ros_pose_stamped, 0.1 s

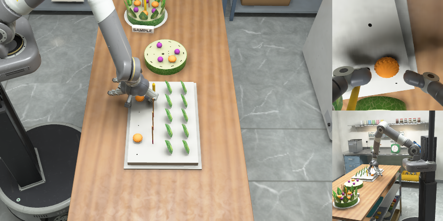R 500 -265 51, 22 26 -94, -73 69 2, 46, tips 0 -36 158, 30 123 159, 0 34 160, -30 125 157. Base. Camera 183 -1234 1293, 25 55 -80, 92 -40 1
pose: {position: {x: 0.5001, y: -0.2646, z: 0.0508}, orientation: {x: -0.388, y: 0.905, z: 0.079, w: 0.154}}
gripper: {position: 0.0463}
thumb: {thumb_x: 0.0000, thumb_y: -0.0359, thumb_z: 0.1581}
index: {index_x: 0.0303, index_y: 0.1227, index_z: 0.1588}
middle: {middle_x: 0.0000, middle_y: 0.0337, middle_z: 0.1601}
ring: {ring_x: -0.0303, ring_y: 0.1248, ring_z: 0.1569}
base: {forward: 0.0000, left: 0.0000, turn_left: 0.000}

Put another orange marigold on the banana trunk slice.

pose: {position: {x: 0.5002, y: -0.2647, z: 0.0377}, orientation: {x: -0.388, y: 0.905, z: 0.077, w: 0.154}}
gripper: {position: 0.0462}
thumb: {thumb_x: 0.0000, thumb_y: -0.0362, thumb_z: 0.1579}
index: {index_x: 0.0303, index_y: 0.1252, index_z: 0.1564}
middle: {middle_x: 0.0000, middle_y: 0.0342, middle_z: 0.1600}
ring: {ring_x: -0.0303, ring_y: 0.1242, ring_z: 0.1567}
